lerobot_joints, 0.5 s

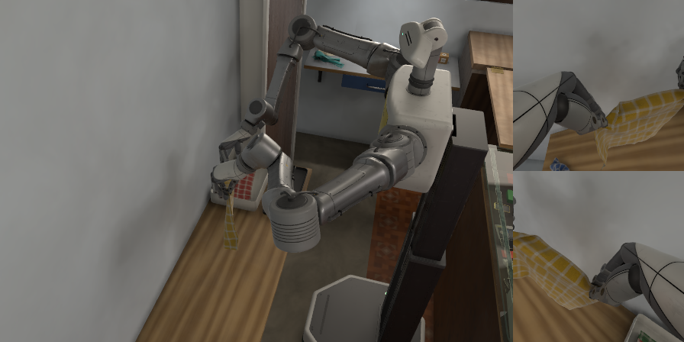R joints 91 40 -117 105 7 -18 143, 600 74 303, -20 48 -85, 93 37 -1, 0, tips 17 43 135, 24 54 136, 8 53 136, -12 52 132. L joints 72 82 -86 141 40 -70 105, 553 257 386, 3 -12 -99, -98 -22 0, 0, tips 17 -45 135, 18 -58 136, 6 -54 135, -11 -51 131. Torso joints 911. Base. Camera 178 1222 1371, 21 -72 -66, -96 -29 1
{"right_j1.pos": 91.3, "right_j2.pos": 40.2, "right_j3.pos": -117.1, "right_j4.pos": 104.9, "right_j5.pos": 6.6, "right_j6.pos": -18.1, "right_j7.pos": 143.0, "right_grip.pos": 0, "right_thumb_x.pos": 17.3, "right_thumb_y.pos": 43.3, "right_thumb_z.pos": 134.9, "right_index_x.pos": 23.6, "right_index_y.pos": 54.4, "right_index_z.pos": 135.7, "right_middle_x.pos": 7.8, "right_middle_y.pos": 52.9, "right_middle_z.pos": 136.4, "right_ring_x.pos": -11.6, "right_ring_y.pos": 51.7, "right_ring_z.pos": 131.6, "left_j1.pos": 72.4, "left_j2.pos": 81.5, "left_j3.pos": -86.2, "left_j4.pos": 141.3, "left_j5.pos": 39.5, "left_j6.pos": -69.5, "left_j7.pos": 105.2, "left_grip.pos": 0, "left_thumb_x.pos": 17.5, "left_thumb_y.pos": -44.5, "left_thumb_z.pos": 134.8, "left_index_x.pos": 17.9, "left_index_y.pos": -57.6, "left_index_z.pos": 136.2, "left_middle_x.pos": 5.9, "left_middle_y.pos": -53.9, "left_middle_z.pos": 134.8, "left_ring_x.pos": -11.5, "left_ring_y.pos": -51.1, "left_ring_z.pos": 131.4, "t1.pos": 911.0, "forward.pos": 0.0, "left.pos": 0.0, "turn_left.pos": 0.0}

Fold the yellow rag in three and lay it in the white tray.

{"right_j1.pos": 112.9, "right_j2.pos": 35.4, "right_j3.pos": -132.6, "right_j4.pos": 110.4, "right_j5.pos": 18.6, "right_j6.pos": -21.4, "right_j7.pos": 138.2, "right_grip.pos": 0, "right_thumb_x.pos": 20.3, "right_thumb_y.pos": 71.3, "right_thumb_z.pos": 123.1, "right_index_x.pos": 20.5, "right_index_y.pos": 36.4, "right_index_z.pos": 127.6, "right_middle_x.pos": 6.1, "right_middle_y.pos": 43.5, "right_middle_z.pos": 130.8, "right_ring_x.pos": -11.6, "right_ring_y.pos": 51.6, "right_ring_z.pos": 131.6, "left_j1.pos": 68.6, "left_j2.pos": 77.6, "left_j3.pos": -86.8, "left_j4.pos": 141.4, "left_j5.pos": 33.7, "left_j6.pos": -72.1, "left_j7.pos": 112.6, "left_grip.pos": 0, "left_thumb_x.pos": 20.0, "left_thumb_y.pos": -69.7, "left_thumb_z.pos": 124.1, "left_index_x.pos": 20.8, "left_index_y.pos": -38.7, "left_index_z.pos": 128.9, "left_middle_x.pos": 5.7, "left_middle_y.pos": -48.2, "left_middle_z.pos": 131.9, "left_ring_x.pos": -11.5, "left_ring_y.pos": -51.1, "left_ring_z.pos": 131.4, "t1.pos": 911.6, "forward.pos": 0.0, "left.pos": 0.0, "turn_left.pos": 0.0}
